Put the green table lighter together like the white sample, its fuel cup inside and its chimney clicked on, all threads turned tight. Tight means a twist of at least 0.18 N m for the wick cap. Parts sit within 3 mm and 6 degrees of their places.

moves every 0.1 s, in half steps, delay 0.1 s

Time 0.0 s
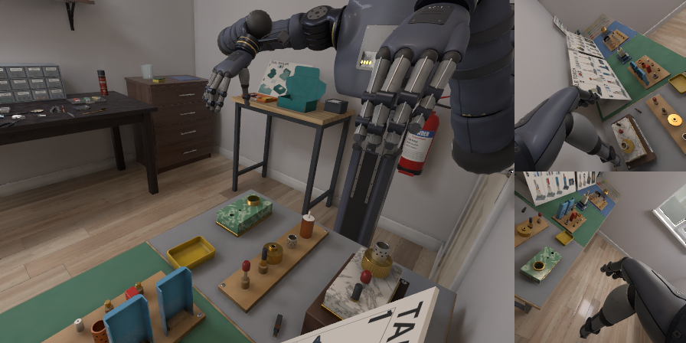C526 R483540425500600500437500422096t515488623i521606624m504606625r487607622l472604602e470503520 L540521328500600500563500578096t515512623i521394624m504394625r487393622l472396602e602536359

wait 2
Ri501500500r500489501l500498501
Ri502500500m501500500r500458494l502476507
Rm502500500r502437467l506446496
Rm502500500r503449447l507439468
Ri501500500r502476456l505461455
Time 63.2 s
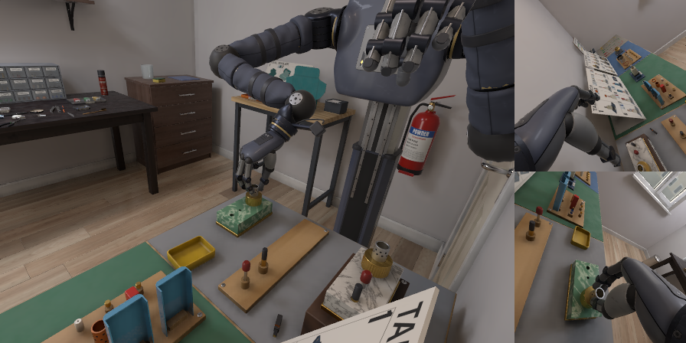C526 R503581389497600498411497455013t515533624i524560625m506562626r490543556l478542550e473517461 L536504324489599487562517577096t515512623i521394624m504394625r487393622l472396602e601527353

R499496502500498500500t500498500i500501500m500502500
Rt500497500i500503500m500503500
R502490501t500497500i500504500m500504500
R502478501t500492500i500509500m500508500r500498502l500499502
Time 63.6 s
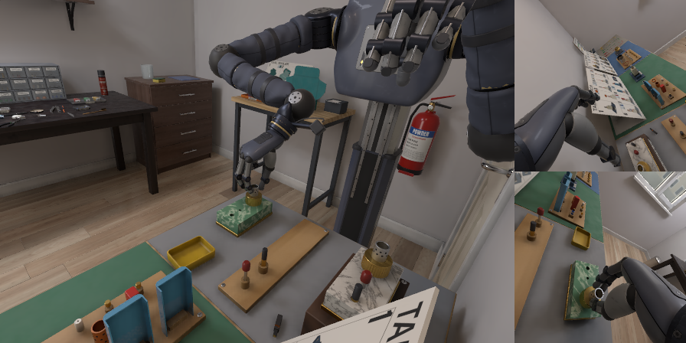C526 R503580389497600497412497454019t515530625i524562625m506564626r490543556l478542550e473516461 L536504324489599487562517577096t515512623i521394624m504394625r487393622l472396602e601527353

R500462500i500507500r500499504l500498505
R499454502i500505500r500498507l500499504
R499460502i500502500l501499506
R502472501r499500504
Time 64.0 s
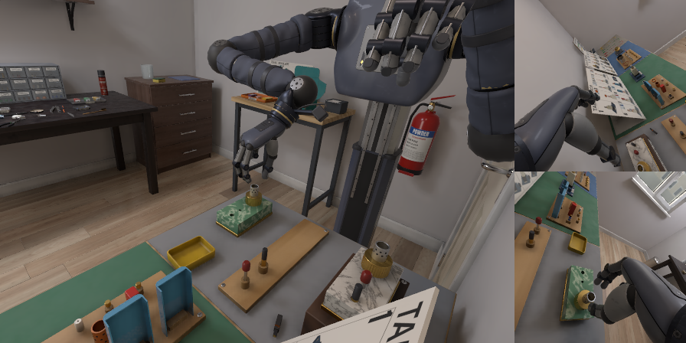C526 R503571389497600497411496454033t515523625i524570625m506572626r490541562l478540556e472513461 L536504324489598487562517577096t515512623i521394624m504394625r487393622l472396602e601527353

R502486501r500500502l500499504
R500496500r500500502
Rl500500501
Rr500499501
Ri500501500r500499501
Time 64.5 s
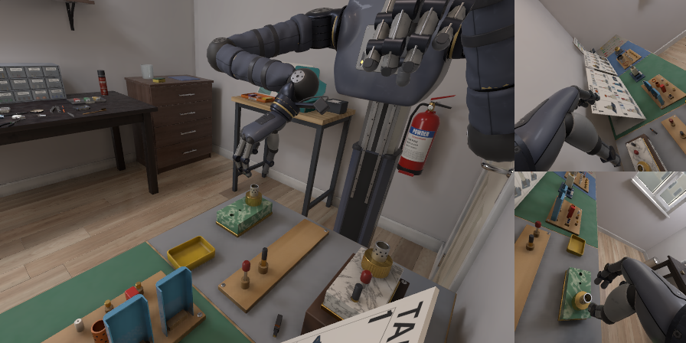C526 R503569389497600498411497454034t515522625i524571625m506572626r490541565l479539559e471512461 L536504324489599487562517577096t515512623i521394624m504394625r487393622l472396602e601527353

Rt500496501i499506502m500496497
Rt500486501i497517502m499482486
Rt500475500i495525500m499473468
Rt500472498i493525498m500478458
Rt500478497i494518496m501490465
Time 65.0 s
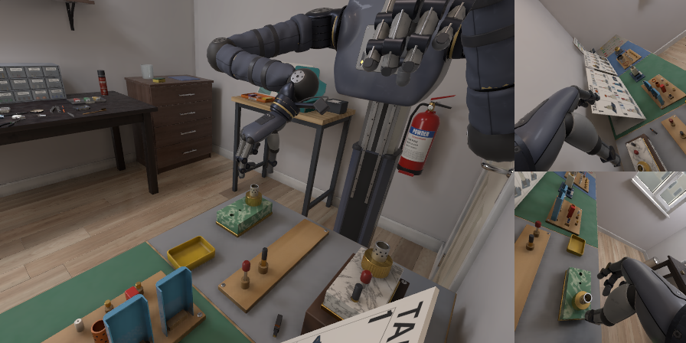C526 R503569389497600498411497454051t515504626i520592627m505548602r490540566l479539559e471512461 L536504324489599487562517577096t515512623i521394624m504394625r487393622l472396602e601527353

Rm501498484
Rm501499494
Rm500500497
Ri500501500
hold
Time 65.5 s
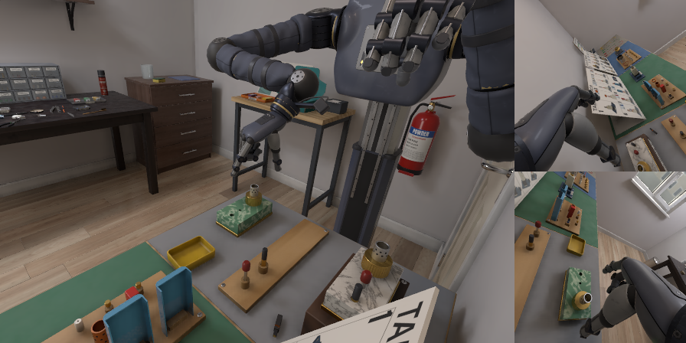C526 R503569389497600498411497454071t515488623i515605623m506543576r490540566l479539559e471512461 L536504324489598487562517577096t515512623i521394624m504394625r487393622l472396602e601527353

hold
hold
R502500486t500507502i500494502e505494485
R504500468500502500500t500516501i500482502
R507502439503504499500t500516501
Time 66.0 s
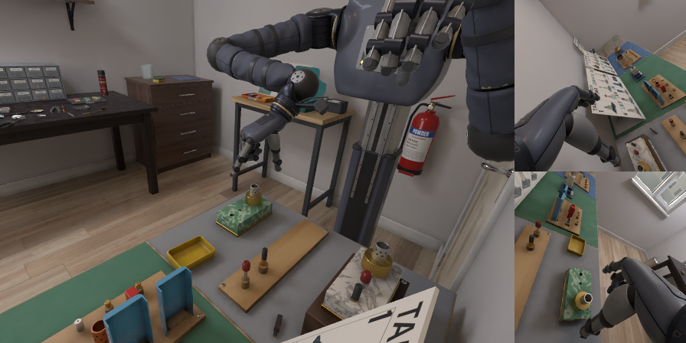C526 R503569387497600497411497454067t515491624i515603624m506543574r490540566l479539559e473511458 L536504324489598486562517577096t515512623i521394624m504394625r487393622l472396602e601527353

R511506413503506499500t500511500i500488500
R513512391501508498500t500511500i500489500
R514522381501508498500t500513500i500488500e564506409
R513530378500508500500t500512500i500488500e578506407
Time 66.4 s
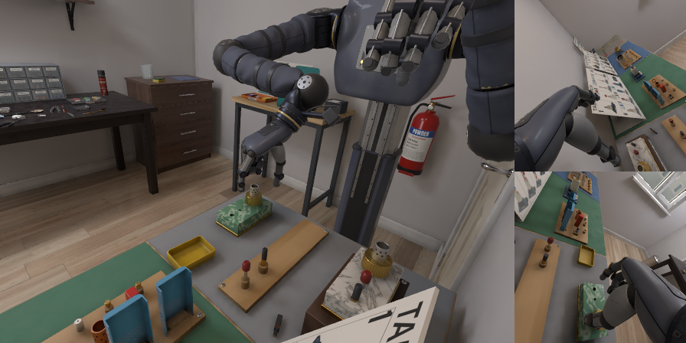C526 R505571370499600499409498458043t515506625i515586625m506543574r490540566l479539559e480513446 L536504324489598486562517577096t515512623i521394624m504394625r487393622l472396602e601527353

R514534383500508500500t500510500i500488500e586508414
R513534406500506500500t500509500i500488500
R509530432498504499500t500509500i500494500
R504520461t500509500i500494500
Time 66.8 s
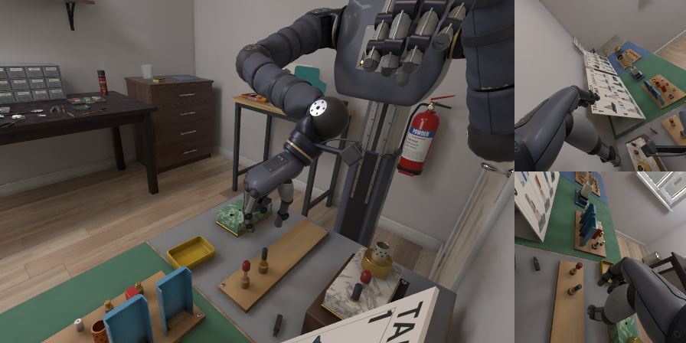C526 R508578346500600501407500463021t515520625i515570626m506543574r490540566l479539559e498515427 L537505323489598486562517577096t515512623i521394624m504394625r487393622l472396602e601527353

R499512483497502501500t500503499i500494499m500500499
Rt500502500i500497500m500501500
Rt500503499i500496499
Rt501509498i501493498m500500498r500500498l500500498
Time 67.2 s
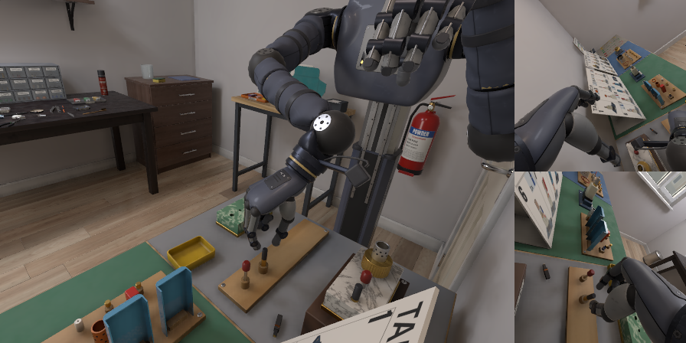C526 R509581340500600500407500464011t515527624i516564625m506543574r490540566l479539559e504516424 L536504324489598486562517577096t515512623i521394624m504394625r487393622l472396602e601527353

Rt500501500i500499500m500500501r500500501l501500500
R500504500t500499501i499503501m500500501r500500501l500500501
R499514502i499505501l500500501
R499524502
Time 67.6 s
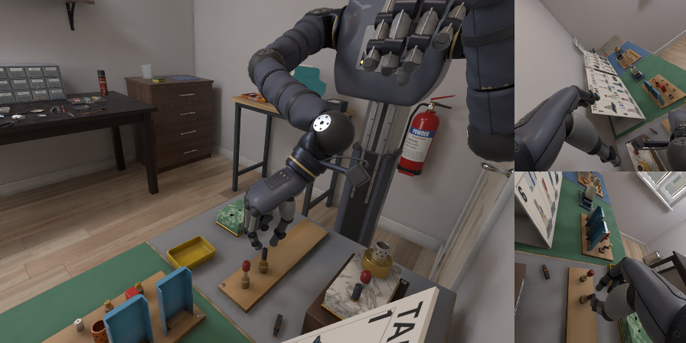C526 R509582340500600500407499464008t515530624i516563625m506544574r490540566l479539560e505517424 L537504324489598487562517577096t515512623i521394624m504394625r487393622l472396602e601527353

R500524500
R503520499
hold
hold
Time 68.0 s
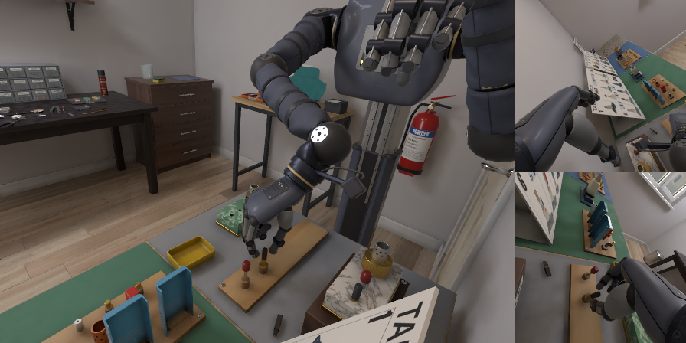C526 R509586340500600500407500464010t515529625i515564625m506544575r490540566l479539560e506519424 L536504323489599487562517577096t515512623i521394624m504394625r487393622l472396602e601527353

hold
R497500501
hold
hold
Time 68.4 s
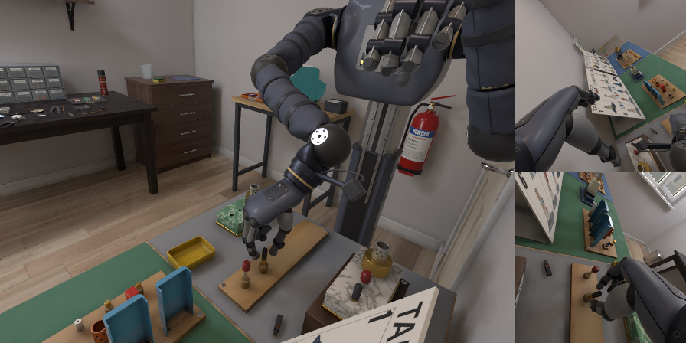C526 R509587340500600500407499464010t515529625i515564625m506544575r490540566l479539560e506519424 L536504324489599487562517577096t515512623i521394624m504394625r487393622l472396602e601527353

R502500501500498500500t500506500i500496500
hold
R500500500500498500500t500506500i500496500
Rt500506500i501496500
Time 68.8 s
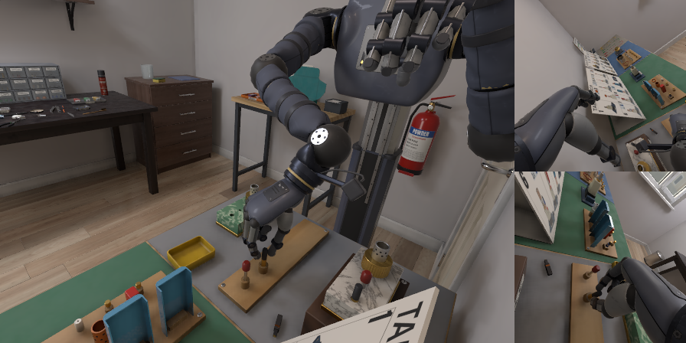C526 R509587340500600500407499463003t515534625i516560625m506544575r490540566l479539560e506519424 L537504324489599487562517577096t515512623i521394624m504394625r487393622l472396602e601527353

Rt500505499i501496500
Ri500497500
R500498500t500504498i500496498m500500499r500500499
R500496500t501509497i501491497m500500497r500500497l500500498
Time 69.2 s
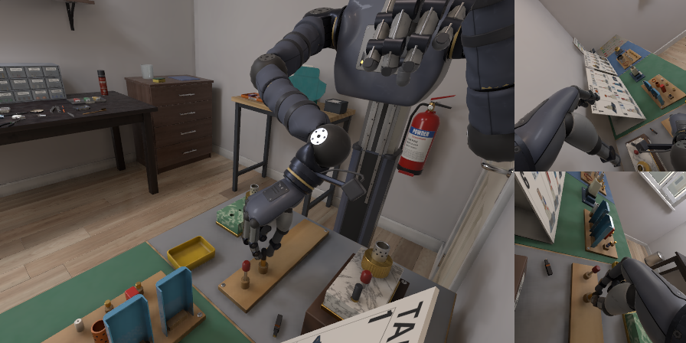C526 R509587340500600500407500463000t515537625i516559626m506544575r490540566l479539560e506519424 L537504324489598487562517577096t515512623i521394624m504394625r487393622l472396602e601527353

R500490500t501512496i502488496l501500497
R499482502i502489496m500500497r500500497
R499468504t501512496i502489496m500500497r500500497l501501497
R498458508m500500497r500500497
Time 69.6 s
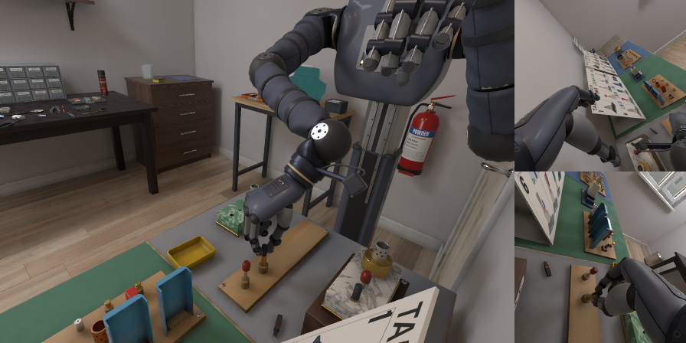C526 R509584340500600500407500463000t515537624i516557625m506544571r490540563l479539557e505518424 L536504323489599487562517577096t515512623i521394624m504394625r487393622l472396602e601527353

R488464524500496500500m500500497r500500497l500500498e460480519
R479476541500494500500m500500497r500500497l500500498e446484533
R466488561501492498500e433492552
R457496577501490498500t502512496m500500497r500501498l500501498e426496569
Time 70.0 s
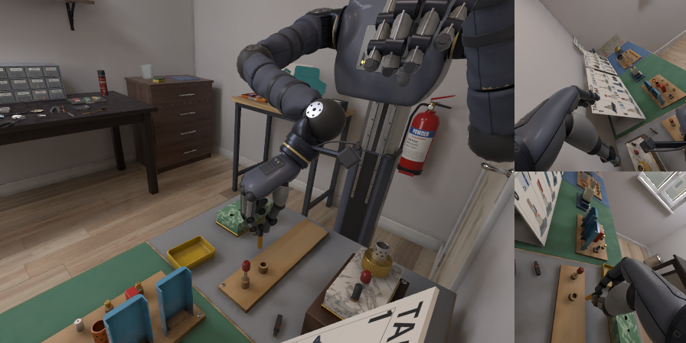C526 R505577347499600499408499460000t515537624i516557625m506544568r490540559l479540554e497514428 L537505323489599487562517577096t515512623i521394624m504394625r487393622l472396602e601527353

R454500586500488500500e427498580
R454502586502488501500m500500497r499501498l500501498e434496584
R458506579502490501500e446496577
R466508567500492500500m500501498r499501499l500501499e457496568
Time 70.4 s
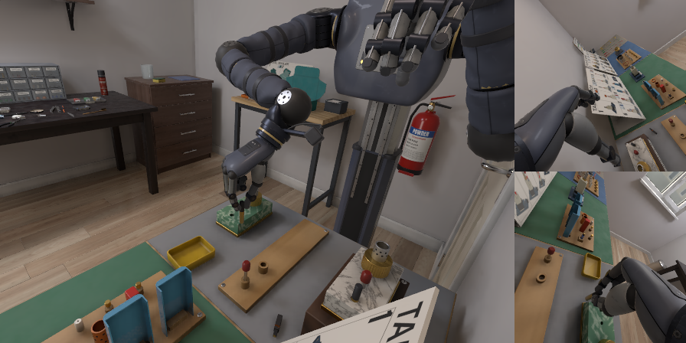C526 R495577365499600500412499452000t515537624i516557625m506544565r490541557l478541552e481513445 L536504324489599487562517577096t515512623i521394624m504394625r487393622l472396602e601527353

R477508547500494500500e472496550
R485506529
R494504513503498499500m500500499r500502499
hold
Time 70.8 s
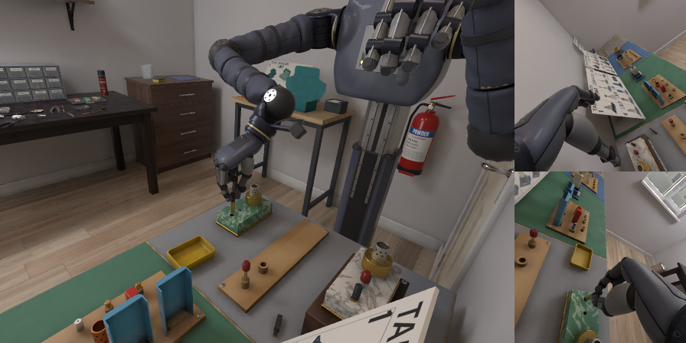C526 R490579374499600499414499449000t515537624i516557625m506545563r490542556l478542551e474513457 L536504324489599487562517577096t515512623i521394624m504394625r487393622l472396602e601527353

hold
hold
R500500500499500502500
R502502501496500505500
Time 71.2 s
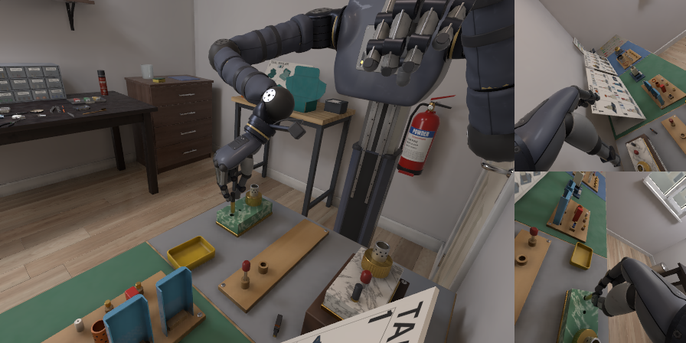C526 R490579374500600500414500449000t515537624i516557625m506545563r490543556l478542551e474513457 L536504323489599487562517577096t515512623i521394624m504394625r487393622l472396602e601527353

R504504501495500509500
R502506501
R502506501499498502500
R500504500500486500500
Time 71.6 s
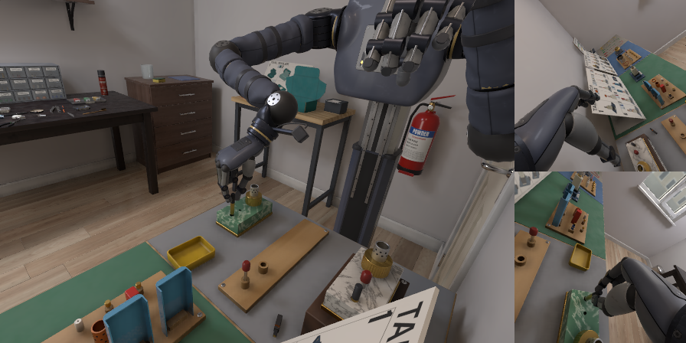C526 R490580374495600498414495449000t515537624i516557625m506545563r490543556l478542551e474514457 L537504324489599487562517577096t515512623i521394624m504394625r487393622l472396602e601527353

R499504502500474500500t503512496
R499504502500470500500
R499504502500468500500
R499502502498468499500e486484525
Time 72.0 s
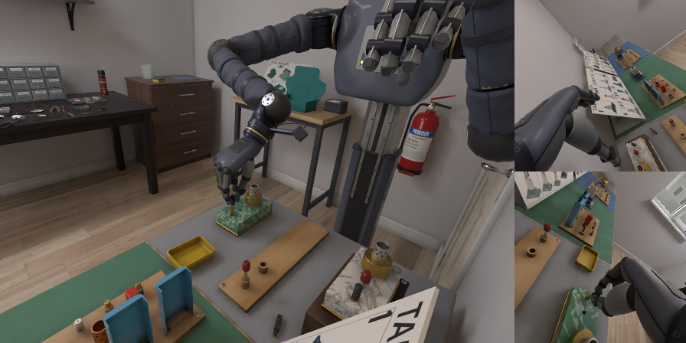C526 R490581375496600497428495431000t516537624i516557625m506545563r490543556l478542551e472513461 L536504324489598487562517577096t515512623i521394624m504394625r487393622l472396602e601527353

R499502502498470499500
R500502500500482500500
hold
hold
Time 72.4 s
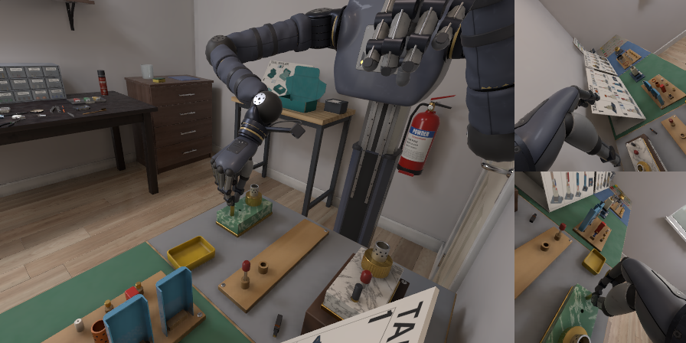C526 R490581375496600496438494421000t516537624i516557625m506545563r490543556l478542551e470511464 L536504324489598486562517577096t515512623i521394624m504394625r487393622l472396602e601527353

R502502501499500502500
R502506501501500504500
R502512501
R500514500
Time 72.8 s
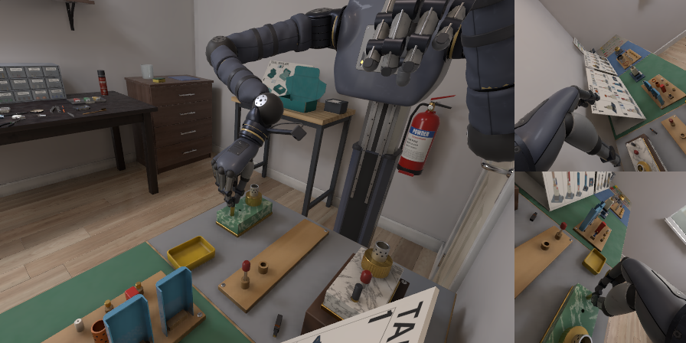C526 R490582375494600496439493421000t516537624i516557625m506545563r490543556l478542551e470511464 L536504324489599487562517577096t515512623i521394624m504394625r487393622l472396602e601527353

R500516500
R500516500
R500514500
R500512500
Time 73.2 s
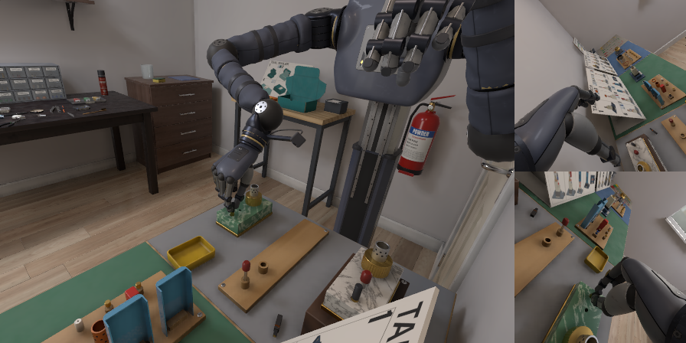C526 R490586375494600496439494421000t516537624i516557625m506545563r490543556l478542551e471513463 L536504324489599487562517577096t515512623i521394624m504394625r487393622l472396602e601527353

hold
hold
hold
hold
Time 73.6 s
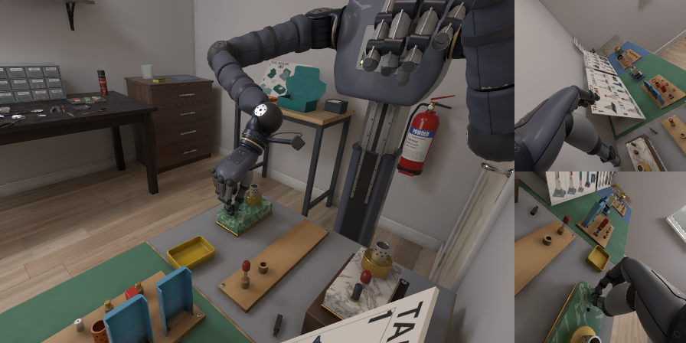C526 R490587374494600496439494421000t516537624i516557625m506545563r490543556l478542551e471514463 L536504324489599487562517577096t515512623i521394624m504394625r487393622l472396602e601527353

R499500502500502500500t501506498i501495498
Rt499500500i500499500
R500498500500502500500t500498500i500501500
R501496498t500497500i499502500
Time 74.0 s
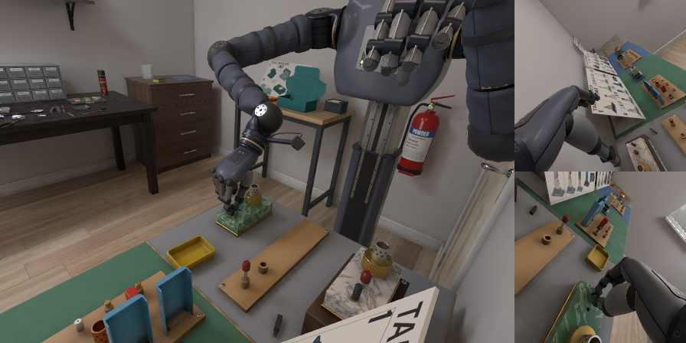C526 R490587375494600497438494422001t515536624i516558625m506545563r490543556l478542551e471514463 L536504324489599487562517577096t515512623i521394624m504394625r487393622l472396602e601527353

R501486496t501497500i500504500
R503470490500502500500t500493500i499507500m500500502r500499502l500499501
R507448473500506500500m500497504r500496503l500500503e502476473
R512436449501512498500m500499505r500499505l500499503e512470449
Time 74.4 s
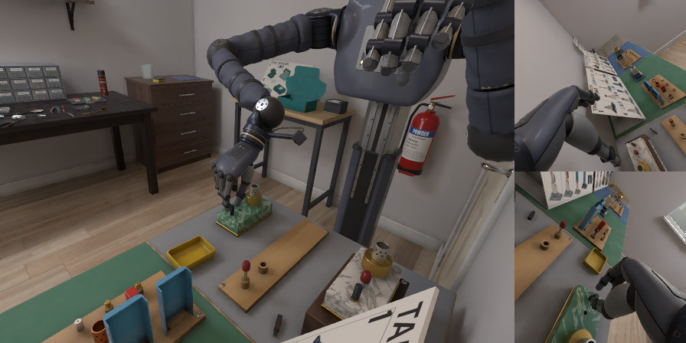C526 R491581372494600496436494424010t515530624i515564625m506544564r490542557l478541552e472511461 L536504324489598486562517577096t515512623i521394624m504394625r487393622l472396602e601527353

R519444420503518497500t500498500m500499508r500499504l501498506e532480420
R523464400503522497500t500499500i500501500r500502505e550490402
R525488388501524496500m500500505r500499505l500500503e569502394
R525506388501526496500r500499504l500500502e586508395
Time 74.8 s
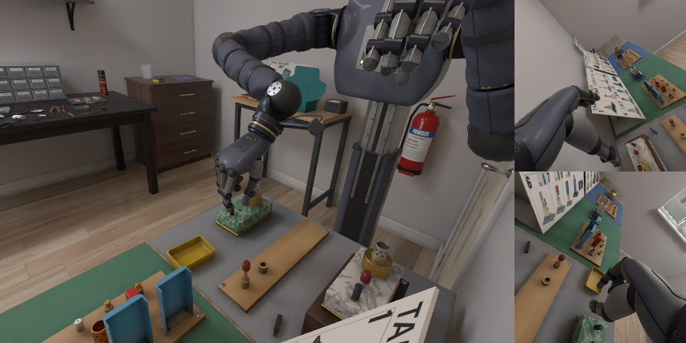C526 R496572351497600499424497435012t515528624i515567625m506543572r490541563l478540558e482509441 L537505323489598486562517577096t515512623i521394624m504394625r487393622l472396602e601527353

R523526400501524496500m500500502
R519534414499520497500
R515530440499514497500
R509520465500510500500
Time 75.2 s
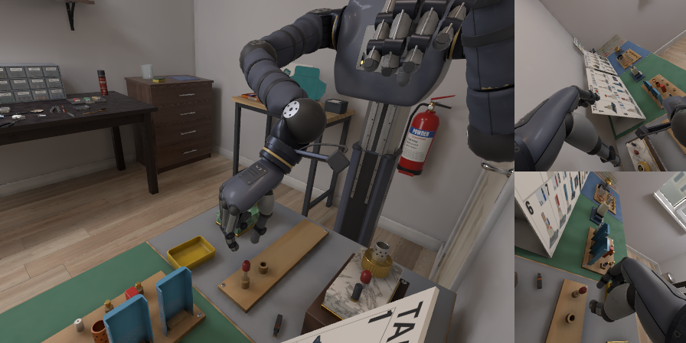C526 R501578333500600501415501447012t515528624i515567625m507543574r490540566l478539559e503512423 L537505323489599487562517577096t515512623i521394624m504394625r487393622l472396602e601527353

R500510485
R499504497
hold
hold
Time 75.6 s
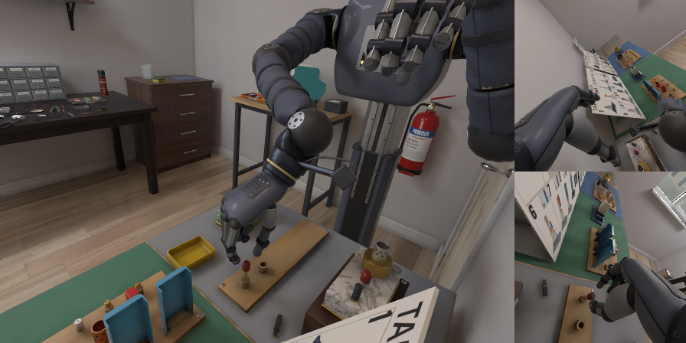C526 R501580331500600501414500449012t515528624i515567625m507543574r490540566l478539559e507513421 L536504324489598486562517577096t515512623i521394624m504394625r487393622l472396602e601527353

R500512500
R500524500
R500526500
R500520500
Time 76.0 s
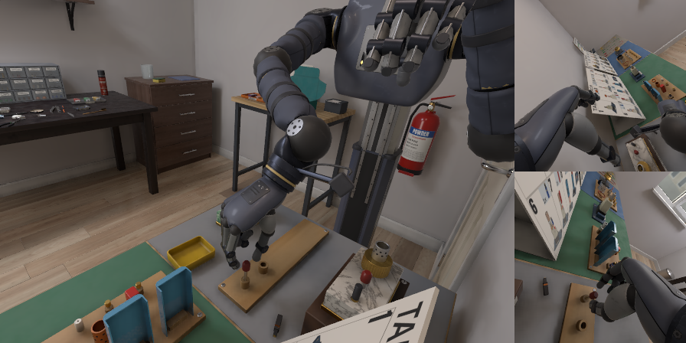C526 R501583331500600501414500449012t515528624i515567625m507543574r490540566l478539559e507514421 L537504323489599487562517577096t515512623i521394624m504394625r487393622l472396602e601527353

R500512500
hold
hold
hold
Rt500505500i500495500
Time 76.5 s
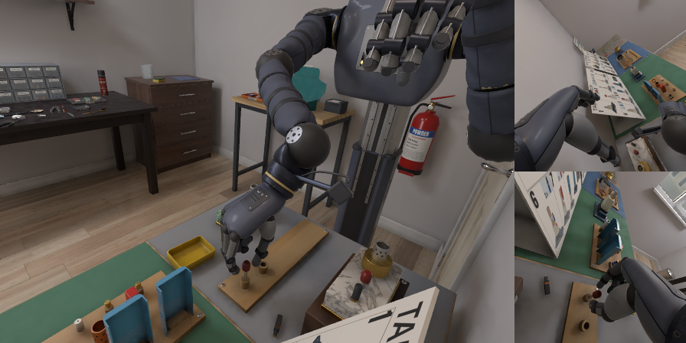C526 R501585330500600500414500449012t515528624i515567625m507543574r490540566l478539559e509516421 L537504324489599487562517577096t515512623i521394624m504394625r487393622l472396602e601527353

R499500502498502499500
Rt500505500i500495500
R500500500500502500500t500505500i501495500
Rt500504500i501495500
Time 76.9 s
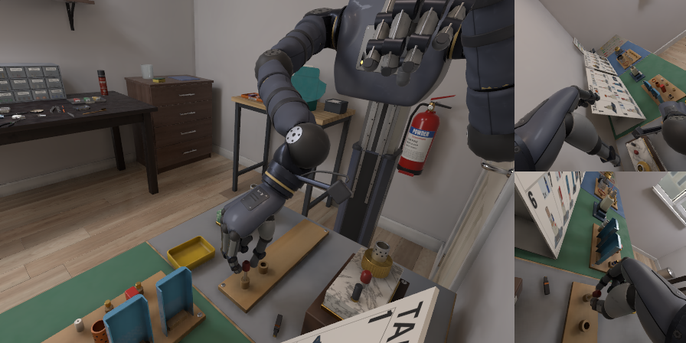C526 R501585331500600500414500449005t515533624i516562626m507543574r490540566l478539559e509516421 L536504324489599487562517577096t515512623i521394624m504394625r487393622l472396602e601527353

Rt500504500i501495500
R500498500t500504498i500496498
R500496500t501508497i501492497m500500498r500501498l501500498
R500488500t501512495i502488495m500500497r500500497
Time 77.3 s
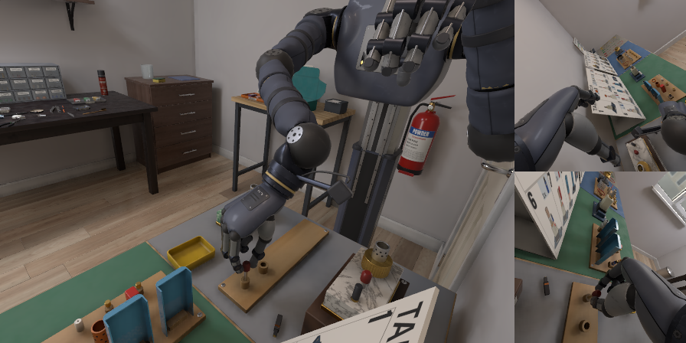C526 R501585331500600500413500450002t515534625i516559626m507543574r490540566l478539559e509516421 L537504323489598487562517577096t515512623i521394624m504394625r487393622l472396602e601527353

R499476502t501512496i502489496m500500497l501501497
R499456504i502488496m500500497r500500497
R499440510500504500500m500500497r500500497l501500498e470468507
R496440532500510500500m500500497l500500498e455468517
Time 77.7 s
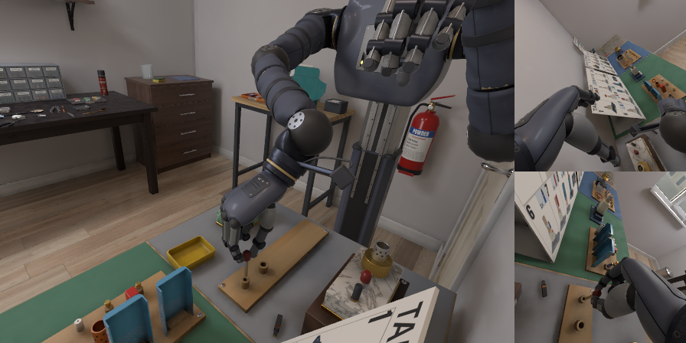C526 R501576331500600499413499451001t516535624i517559625m507544570r490540562l479540556e504512422 L536504323489599487562517577096t515512623i521394624m504394625r487393622l472396602e601527353

R492454558502516501500i501489496m500500497r500500497l500500498e444478533
R489476587503524499500e437494547
R486494611501532498500m500500497r500501497l500501498e433504559
R484510625501538498500
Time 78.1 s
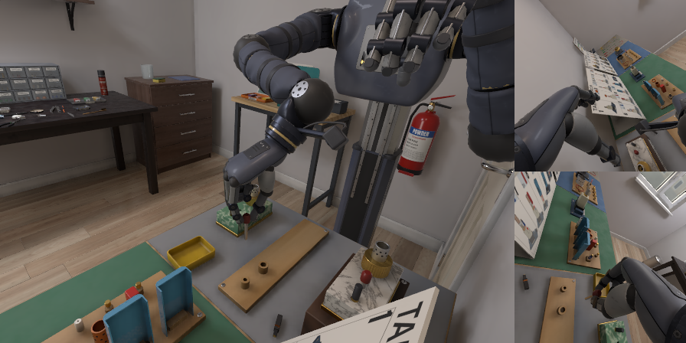C526 R499570346500600500407499464001t516535624i516559625m507544567r490540559l479540554e494509428 L537505323489599487562517577096t515512623i521394624m504394625r487393622l472396602e601527353

R486520625502538501500m500500497l500501498
R487530613504534501500m500501498r500501499
R490534598503530499500
R492528571503522499500
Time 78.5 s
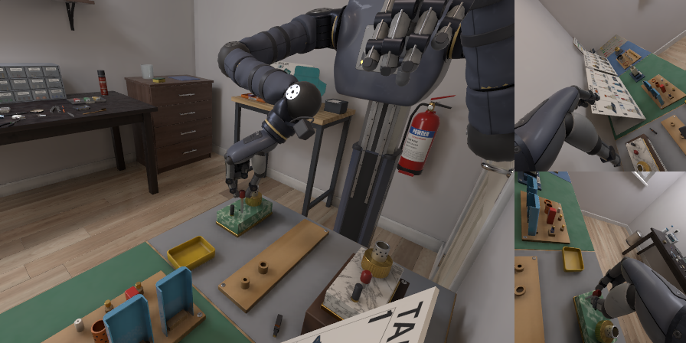C526 R495575374499600499400499492002t516535624i516559625m507544564r490541557l478541551e481515445 L536504324489599487562517577096t515512623i521394624m504394625r487393622l472396602e601527353

R495518542503514499500m500501499r499501499
R498510518
R500504506
R500500500502500501500e499492497
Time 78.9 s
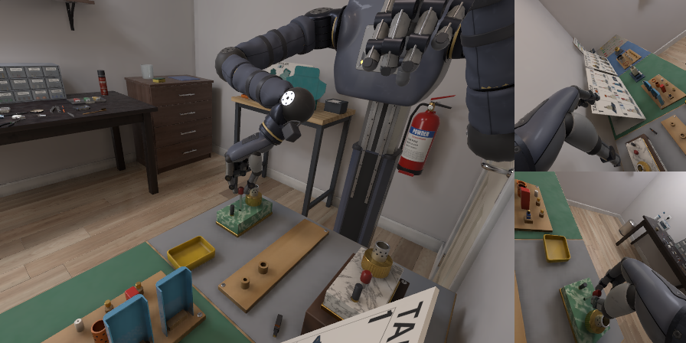C526 R494577380500600500400500498002t516535624i516559625m507545563r490542556l478542551e480517449 L536504324489599487562517577096t515512623i521394624m504394625r487393622l472396602e601527353

R500500500
hold
hold
hold
R502500501499500502500
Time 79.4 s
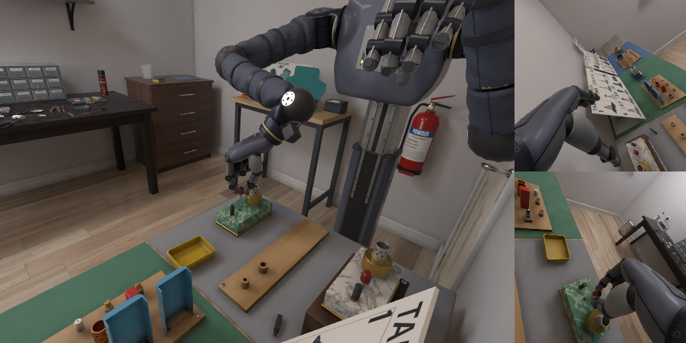C526 R494577380500600501400500498002t516535624i516559625m507545563r490542556l478542551e480516448 L536504324489598486562517577096t515512623i521394624m504394625r487393622l472396602e601527353

R504504501496500507500
R503506503496500507500
R501504503
R500504500500508500500
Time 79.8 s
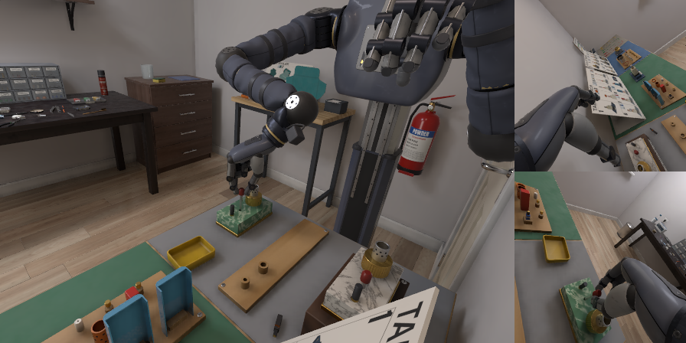C526 R495578380496600499400496498002t516535624i516559625m507545563r490542556l478542551e480517448 L537504324489599487562517577096t515512623i521394624m504394625r487393622l472396602e601527353

R500504500500520500500
R500504500500528500500
R501504498500532500500
R503504499500532500500e518504476
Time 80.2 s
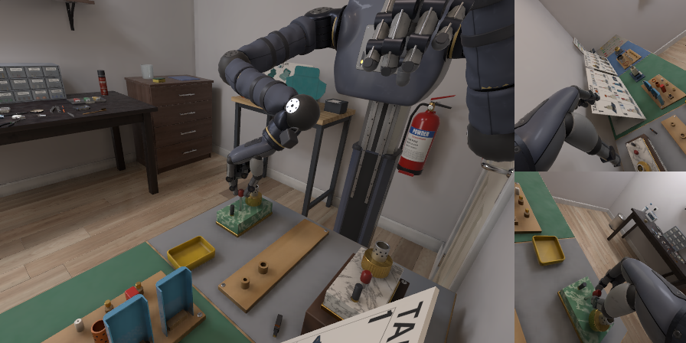C526 R495579380496600499401496514002t516535624i516559625m507545563r490542556l478542551e482519446 L536504324489599486562517577096t515512623i521394624m504394625r487393622l472396602e601527353

R502504501502532501500e515492473
R500502500502524501500
R500502500500510500500
hold
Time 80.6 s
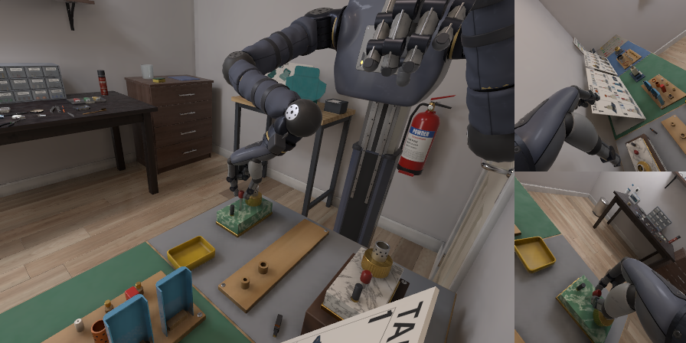C526 R495580380496600501406496534002t516535624i516559625m507545563r490542556l478542551e486519441 L537505323489599487562517577096t515512623i521394624m504394625r487393622l472396602e601527353

hold
R500498500500500500500
R500502500
R500506500
R500512500501500503500e503498497
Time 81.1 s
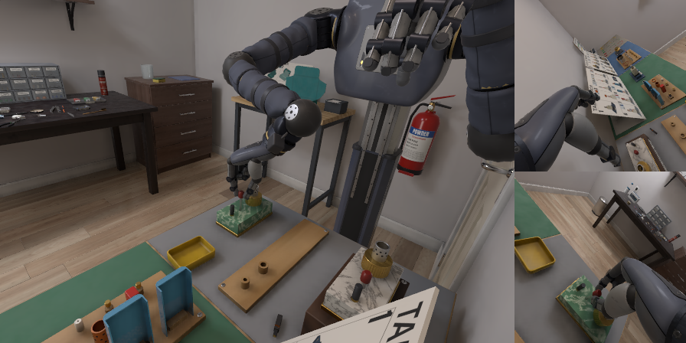C526 R495580380496600500406496534002t516535624i516559625m507545563r490542556l478542551e486520441 L536504324489598486562517577096t515512623i521394624m504394625r487393622l472396602e601527353

R500518500
R500520500
R500518500
R500512500
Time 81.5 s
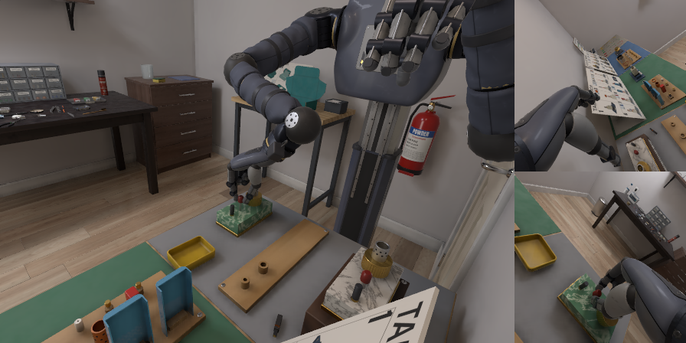C526 R495584380495600501406495534002t516535624i516559625m507545563r490542556l478542551e487520441 L536504324489598487562517577096t515512623i521394624m504394625r487393622l472396602e601527353

R500506500498500499500
hold
hold
R500498500500498500500t500509498i501492498
